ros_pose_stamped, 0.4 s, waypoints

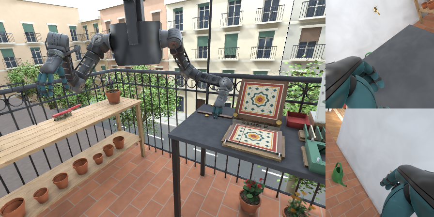R 557 -244 375, 0 0 -100, 100 0 0, 96, tips 15 -12 123, 21 106 124, 4 106 125, -13 107 122. L 175 527 67, 0 1 -100, -87 50 0, 38, tips 15 -22 124, 23 -75 125, 6 -74 125, -10 -41 65. Base. Camera 1209 273 533, -93 -10 -36, -8 99 -6
right_pose: {position: {x: 0.5566, y: -0.2436, z: 0.3749}, orientation: {x: -0.707, y: -0.707, z: 0.000, w: 0.001}}
right_gripper: {position: 0.0960}
right_thumb: {thumb_x: 0.0150, thumb_y: -0.0120, thumb_z: 0.1231}
right_index: {index_x: 0.0211, index_y: 0.1056, index_z: 0.1242}
right_middle: {middle_x: 0.0040, middle_y: 0.1063, middle_z: 0.1253}
right_ring: {ring_x: -0.0125, ring_y: 0.1067, ring_z: 0.1216}
left_pose: {position: {x: 0.1754, y: 0.5266, z: 0.0665}, orientation: {x: -0.501, y: 0.865, z: 0.002, w: 0.002}}
left_gripper: {position: 0.0380}
left_thumb: {thumb_x: 0.0152, thumb_y: -0.0216, thumb_z: 0.1243}
left_index: {index_x: 0.0233, index_y: -0.0747, index_z: 0.1252}
left_middle: {middle_x: 0.0063, middle_y: -0.0745, middle_z: 0.1251}
left_ring: {ring_x: -0.0098, ring_y: -0.0406, ring_z: 0.0652}
base: {forward: 0.0000, left: 0.0000, turn_left: 0.000}

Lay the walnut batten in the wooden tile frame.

right_pose: {position: {x: 0.5566, y: -0.2435, z: 0.3749}, orientation: {x: -0.707, y: -0.707, z: 0.000, w: 0.000}}
left_pose: {position: {x: 0.0235, y: 0.5366, z: 0.0489}, orientation: {x: -0.498, y: 0.867, z: 0.002, w: 0.002}}
left_gripper: {position: 0.0422}
left_thumb: {thumb_x: 0.0151, thumb_y: -0.0180, thumb_z: 0.1243}
left_index: {index_x: 0.0243, index_y: -0.0754, index_z: 0.1255}
left_middle: {middle_x: 0.0063, middle_y: -0.0755, middle_z: 0.1250}
left_ring: {ring_x: -0.0098, ring_y: -0.0406, ring_z: 0.0661}
